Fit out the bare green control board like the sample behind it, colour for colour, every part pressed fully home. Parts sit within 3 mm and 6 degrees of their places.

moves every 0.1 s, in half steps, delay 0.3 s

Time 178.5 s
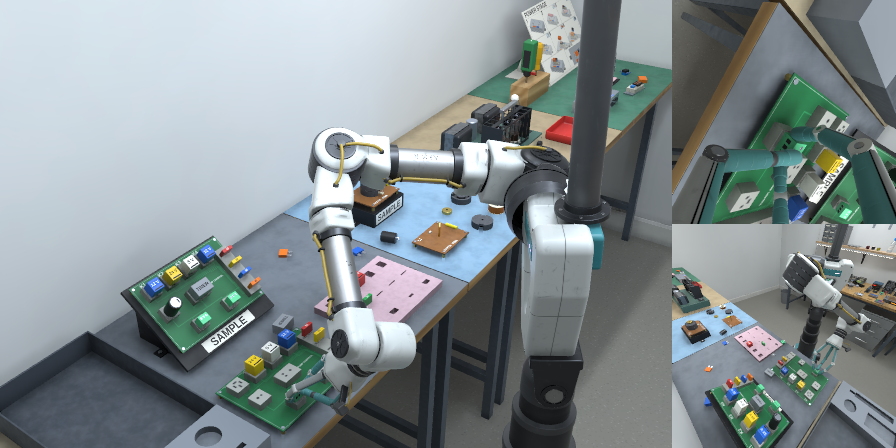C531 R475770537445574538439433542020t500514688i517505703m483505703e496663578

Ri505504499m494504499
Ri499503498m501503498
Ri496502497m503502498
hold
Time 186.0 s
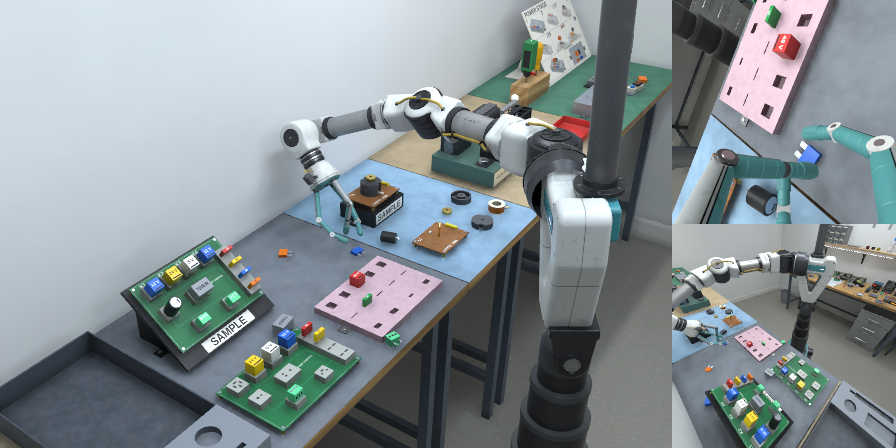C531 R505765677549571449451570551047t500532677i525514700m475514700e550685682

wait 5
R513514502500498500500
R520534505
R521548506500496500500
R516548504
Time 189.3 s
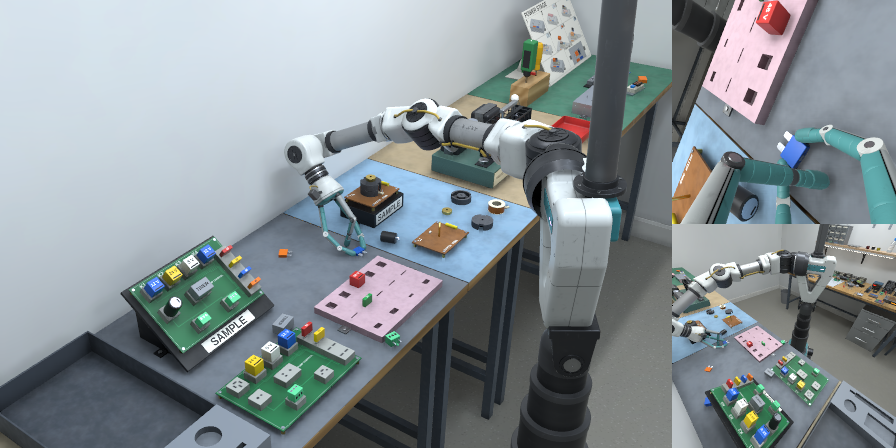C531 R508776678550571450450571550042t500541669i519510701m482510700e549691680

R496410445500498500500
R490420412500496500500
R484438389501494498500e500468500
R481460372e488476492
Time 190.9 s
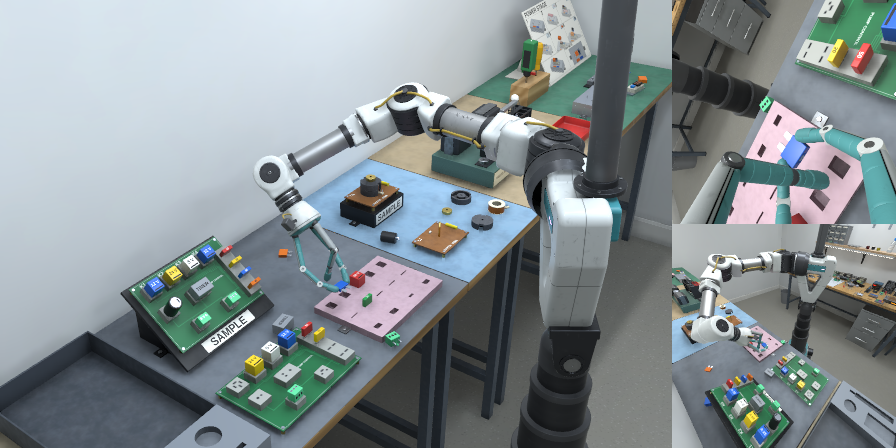C531 R496756609554571454446571546042t500541669i519510701m482510700e539678673

R478504364e443514422
R480508365499496502500e445520417
R481516368499496502500e448526412
R484528385e455530415
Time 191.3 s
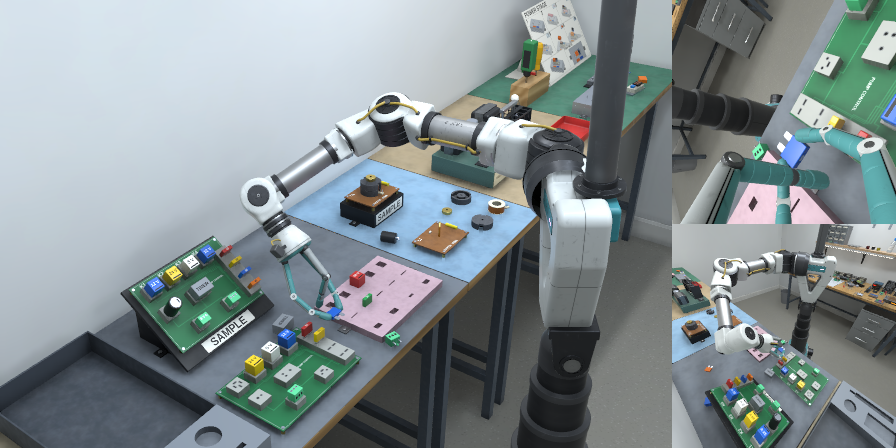C531 R492757585556571457445571544042t500541669i519510701m482510700e528679661

R487540404500498500500e463534421
R494550437500498500500
R495548464
R500534487499500502500
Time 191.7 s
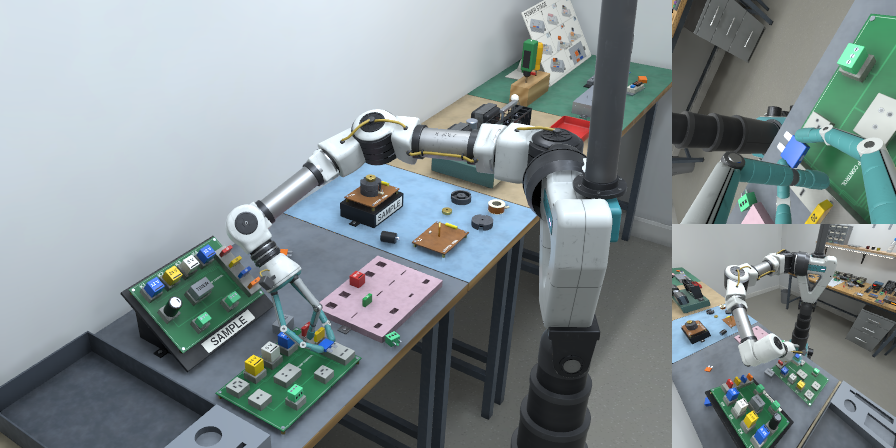C531 R488762561557571458444571543042t500541669i519510701m482510700e516684642

hold
hold
hold
hold
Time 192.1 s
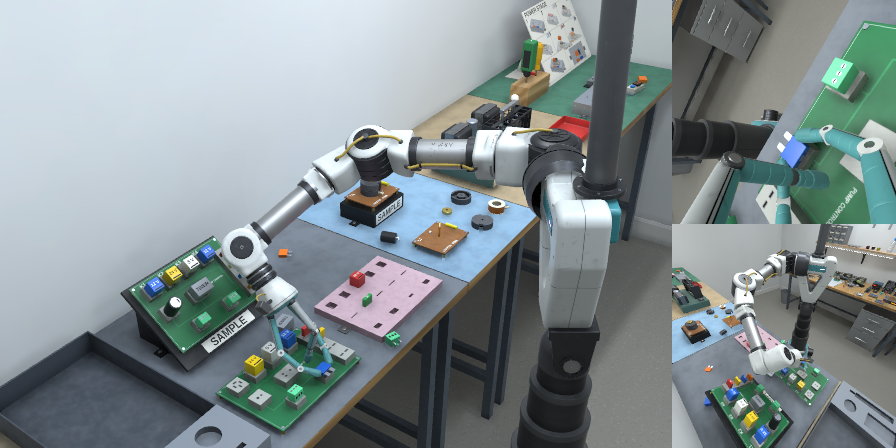C531 R487768556557570458444571542042t500541669i519510701m482510700e515689637

hold
R501498498
R501500498
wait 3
Ri503502500m497502500
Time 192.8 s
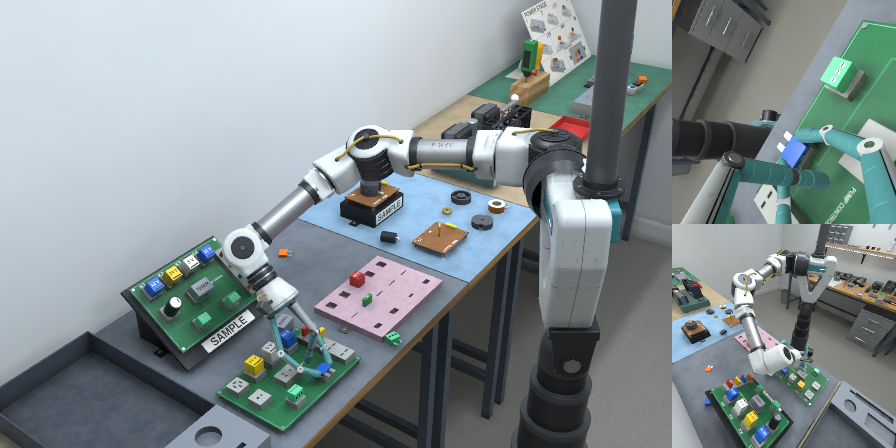C531 R487769556557571458443571542042t500541669i519510701m482510700e515689637

Ri504503500m496503500
Ri505503500m495503500
Ri502501500m498501500
Ri499500499m500500499
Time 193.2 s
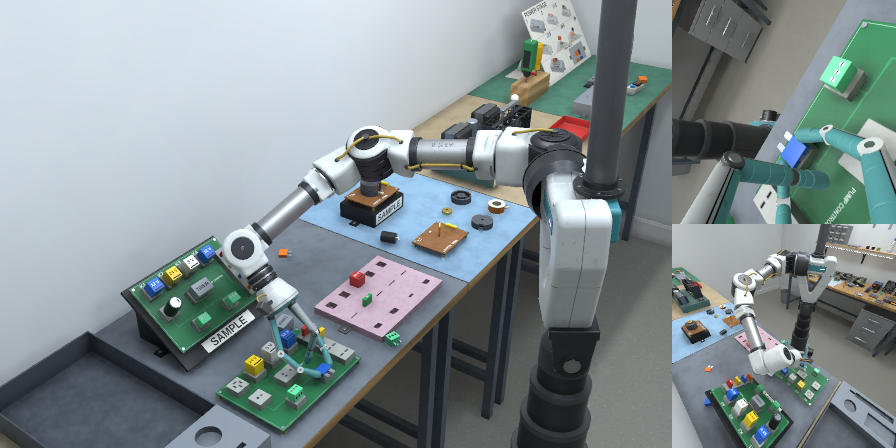C531 R487769556557571458443571542043t500541669i520510701m481510700e515689637

Rm502499499
Ri498500499
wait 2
R500498500497500496500
R499500502496502496500
R499502502494502495500
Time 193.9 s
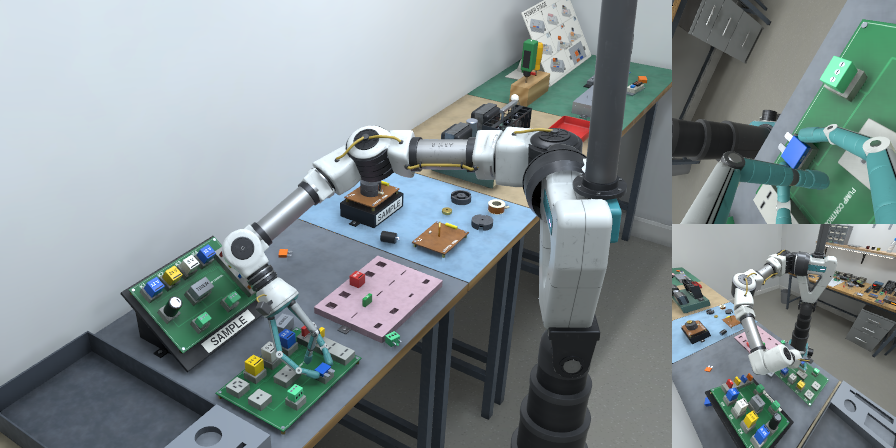C531 R487769556557571458443571542047t500541669i521512700m479512699e515689637

R499502502496502496500
hold
hold
hold
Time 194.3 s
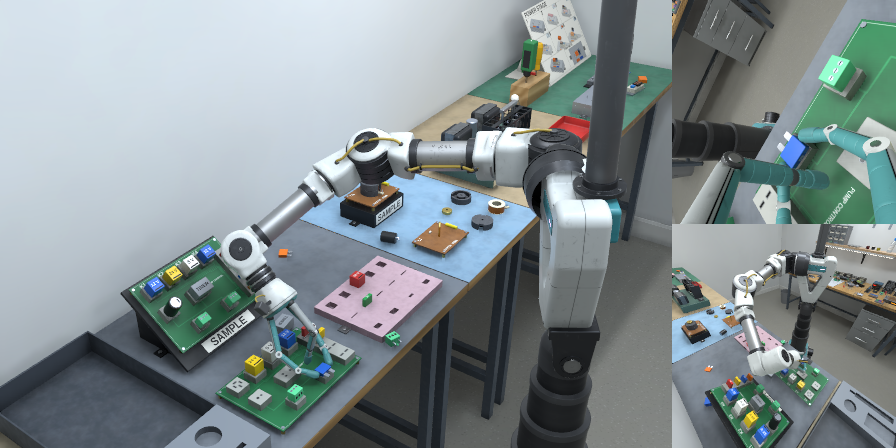C531 R487769557558568456445573541047t500541669i521512700m479512699e515691637

Ri496498500m504498500
hold
hold
Ri495497499m505498500
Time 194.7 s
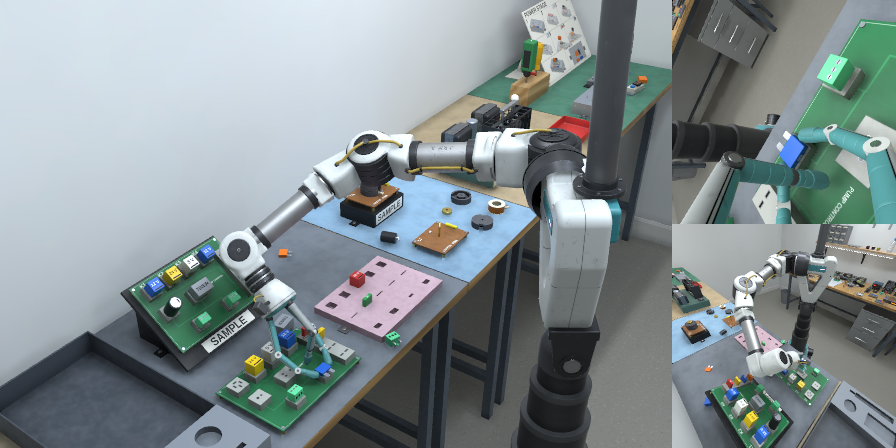C531 R487769557559567455447574540047t500541669i521512700m479512699e515692637

Ri493497498m508498499
Ri491497498m510498499
Ri489498497m511498497
Ri487498497m512498497
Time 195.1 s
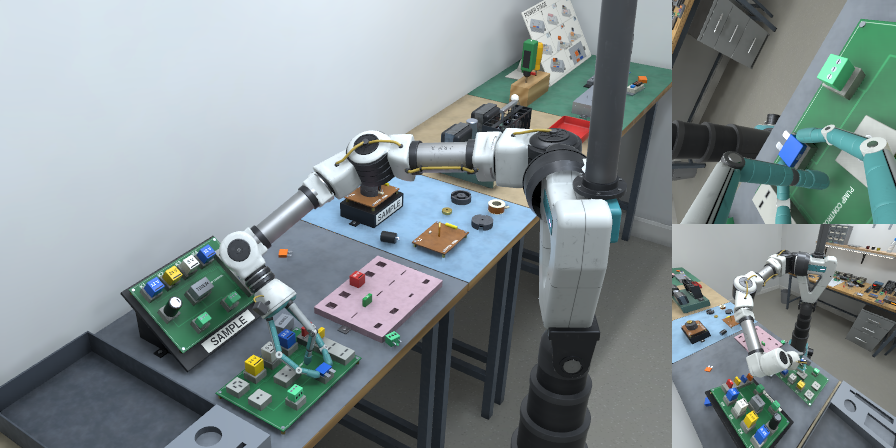C531 R487769557559567455447574541044t500541669i519510700m480510700e515692637

Ri486499496m513499495
hold
hold
hold
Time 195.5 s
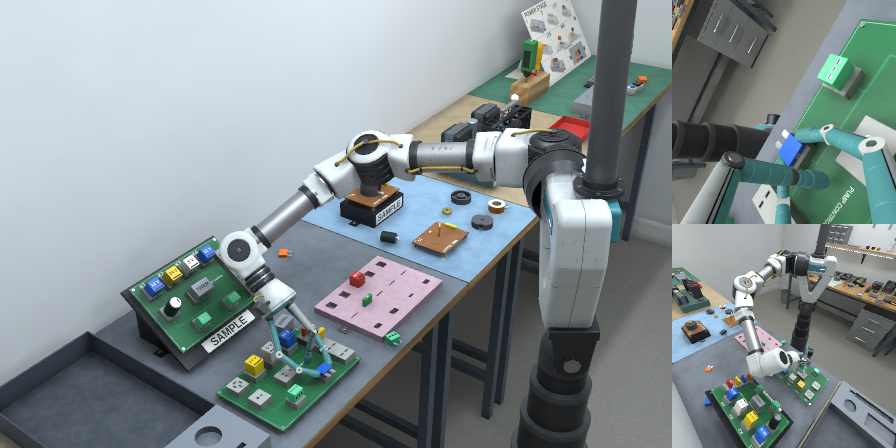C531 R487769557559567455447574541042t500541669i519509700m482509700e515692637

R503480499504500506500
R504462500509500513500
R509452504520500528500
R516458508530500539500
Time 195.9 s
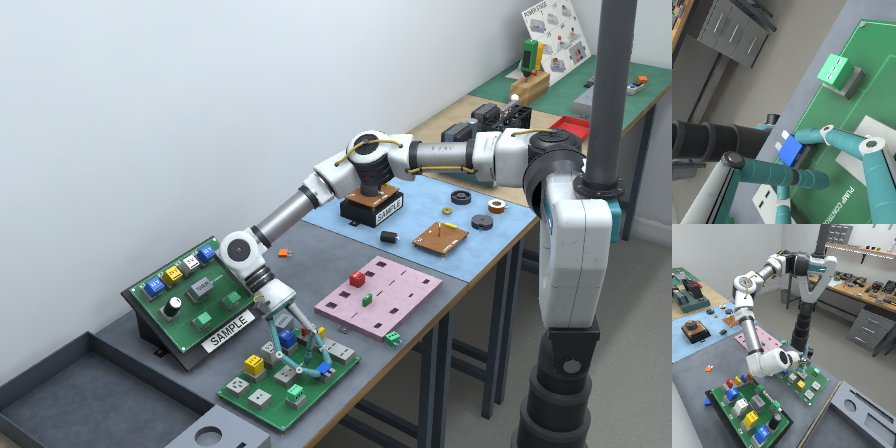C531 R487769557559567455447574541042t500541669i518510700m481510699e515692637

R520468514536500549500e515390537
R522478518540500554500e517384524
R522484518541500556500
R524488519541500556500
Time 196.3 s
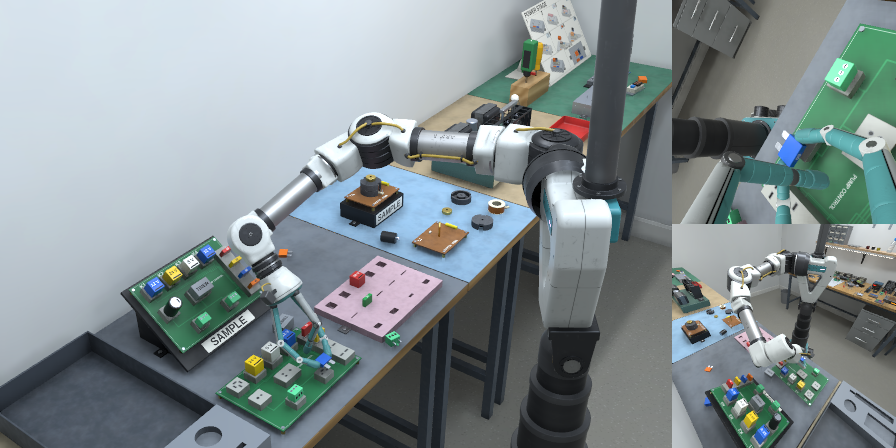C531 R487764558549579463437561548042t500541669i518510700m481510699e516681642

R524492519541500556500
R526496520541500556500e509382442
R526498520542500554500e502402425
R526500520544500555500e494424412
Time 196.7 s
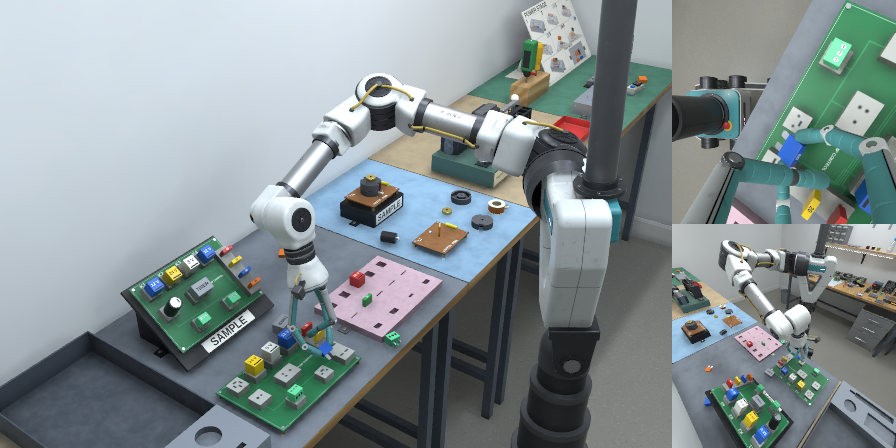C531 R489762563519597485422524559042t500541669i518510700m481510699e519660645

R524504519542500554500
R520506519541500556500
R517508515537500552500
R516510512533500546500
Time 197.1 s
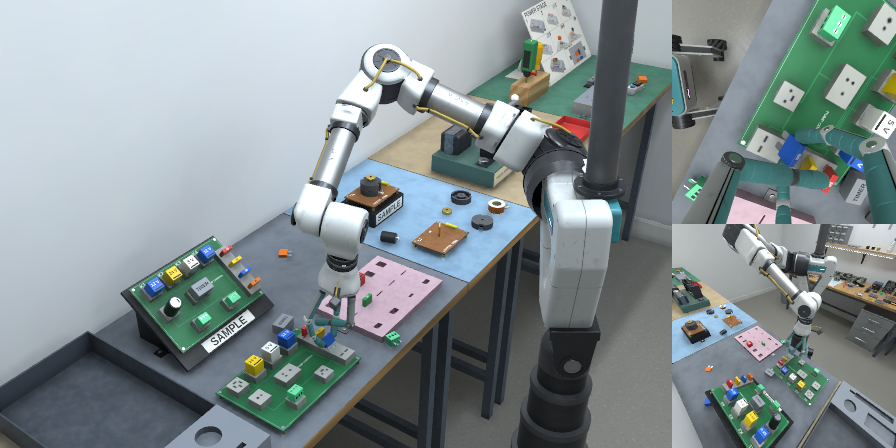C531 R491762569485598511421481559042t500541669i518510700m481510699e520642633

R512514508525500535500
R509518504521500526500
R505514503
R504506500505502507500
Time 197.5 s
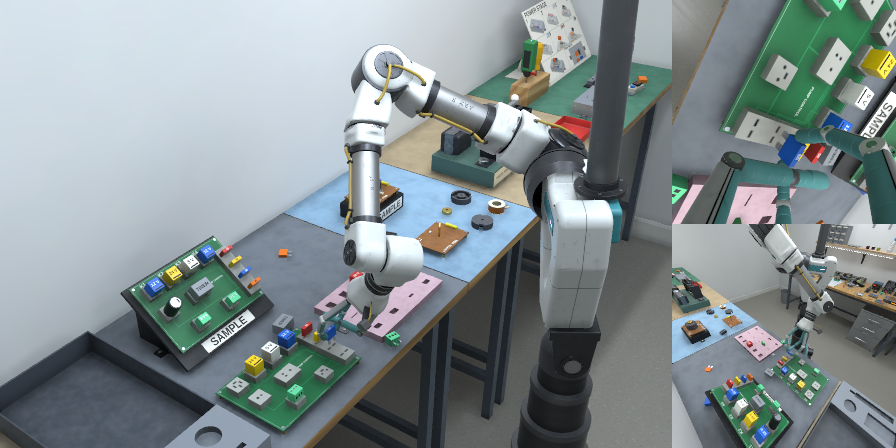C531 R492763574453582534435442549042t500541669i518510700m481510699e517636604

hold
hold
hold
R501504498
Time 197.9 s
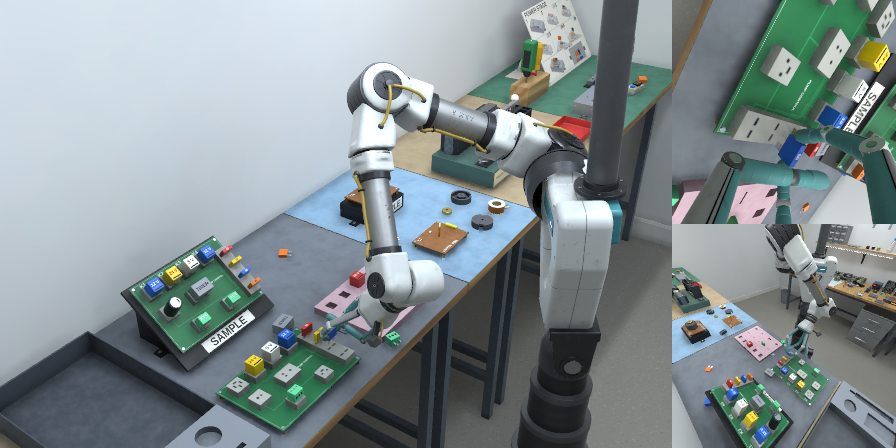C531 R492765575446575539440433545042t500541669i518510700m481510699e516639597

R501510498498500499500
R501514498
R502512496
R504508497
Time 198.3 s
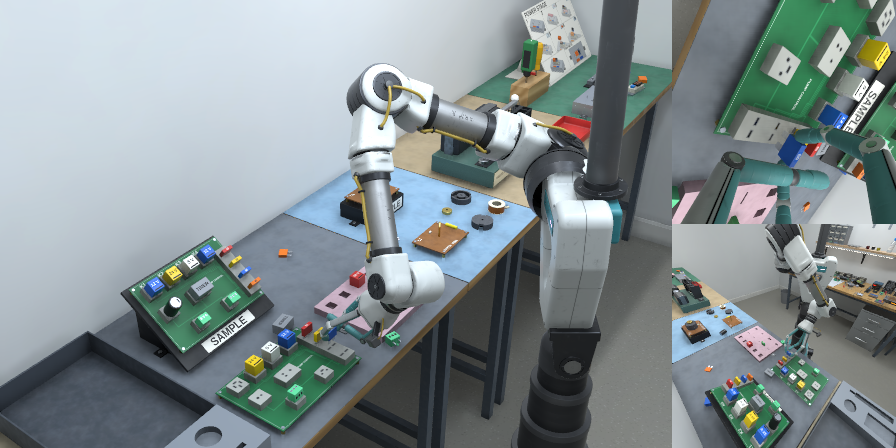C531 R492765575446574539441433545042t500541669i518510700m481510699e515639596

R502504496
R501502498
R501502498
R503502499
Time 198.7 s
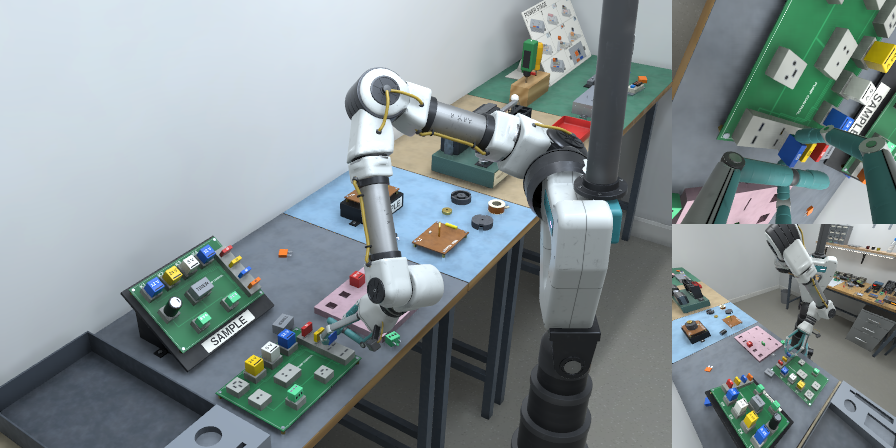C531 R492768575446575539440434545042t500541669i518510700m481510699e515641596

R502502496
R502504496
R501506498
R501504498497500496500
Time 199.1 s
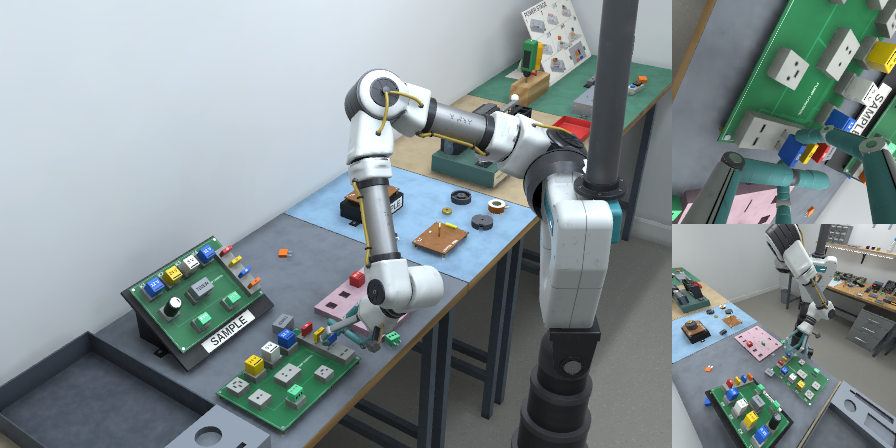C531 R492768575446575539440434545042t500541669i518510700m481510699e514642596

R501500498495500493500
R500496500492500489500
R500496500490500488500
R500498500492500489500
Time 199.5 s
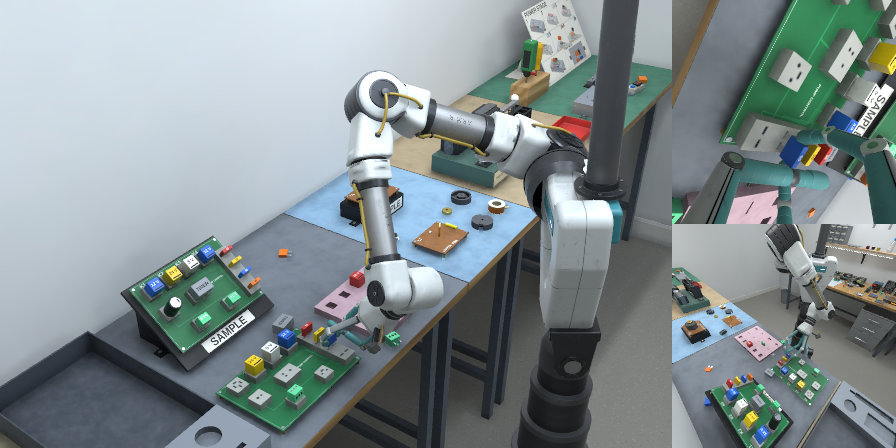C531 R492769575447576538440435546044t500541669i518512700m481512699e514642596

R501498498495500493500
hold
hold
R501500498498500499500
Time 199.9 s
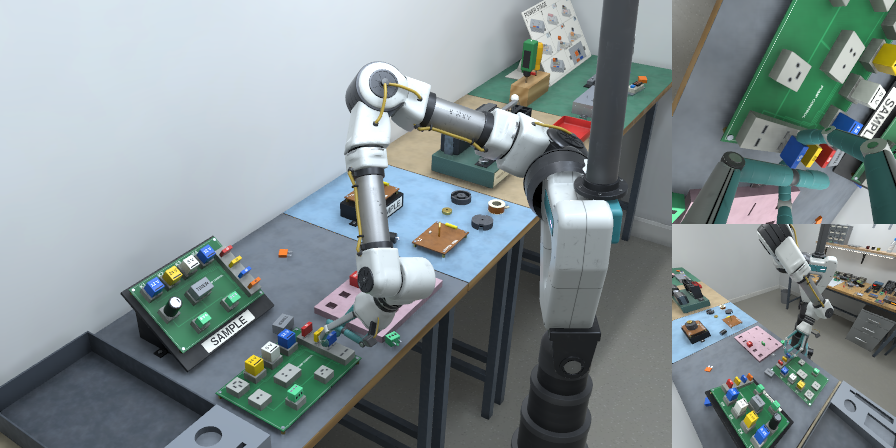C531 R493769575452581535436441549044t500541669i518512700m481512699e515641603

hold
hold
Rt500489510i499498500m502497500
Rt500484513i498496500m503496501
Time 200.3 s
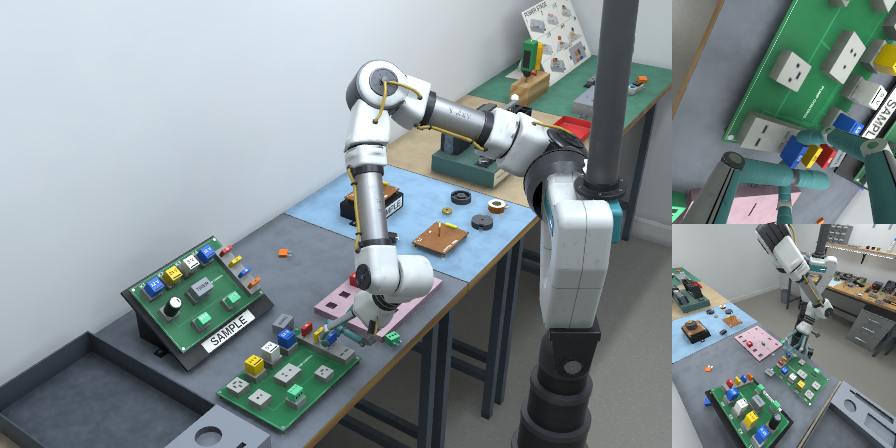C531 R493769575453581534435442549044t500541669i518512700m481512699e515640604

Rt500483513i496495500m505495501
Rt500489508i494496499m508496500
Ri492497498m510497498
Rt500497503i490499497m511499496
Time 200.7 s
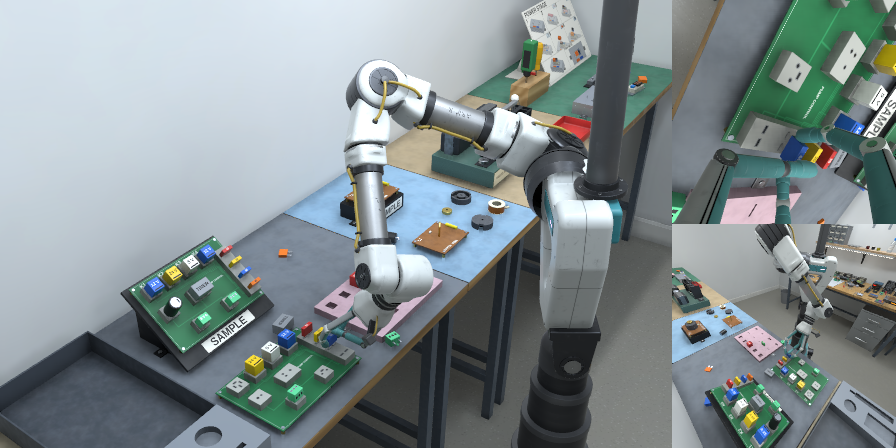C531 R493769575453582534435442550034t500527681i519509700m480509700e515640605

Rt500495504i489501496m510502496
hold
Rt500497502i498501500m502501499
Rt500494503i497502500m503501499
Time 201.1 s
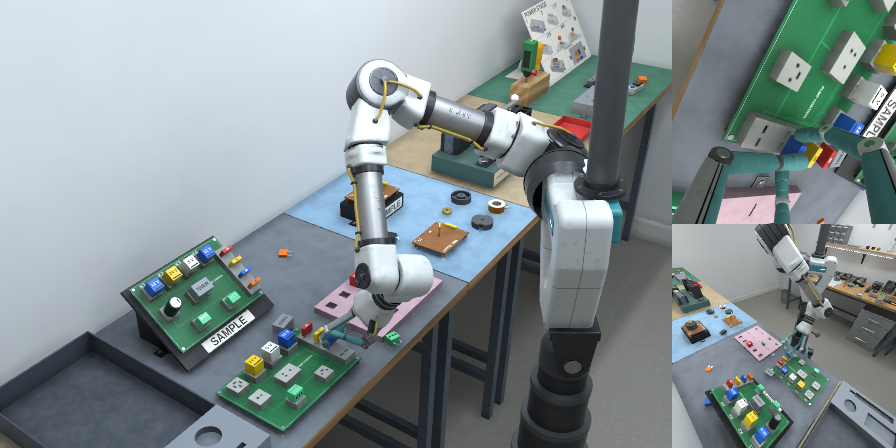C531 R493769575453582534435442550029t500522685i519509700m481509700e515640605

Rt500492504i495502500m505502498
Rt500489506i493502499m507502498
Rt500487507i491502499m509502498
Rt500486508i489503498m511501498
R500504500
